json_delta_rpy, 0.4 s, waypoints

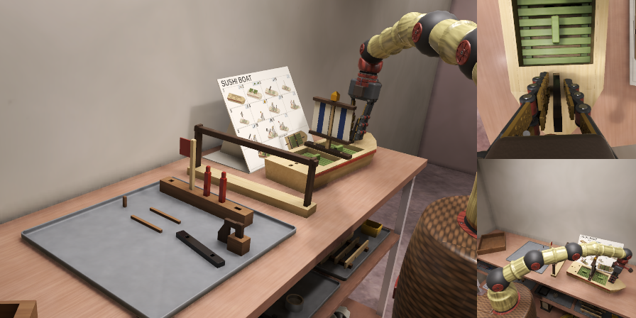R 494 -675 94, 3 11 -99, 97 -24 0, 24. Camera 133 919 562, 42 -84 -35, -88 -47 8

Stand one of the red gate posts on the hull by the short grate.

{"arm": {"position": {"x": 4.3, "y": 13.5, "z": 135.1}}}
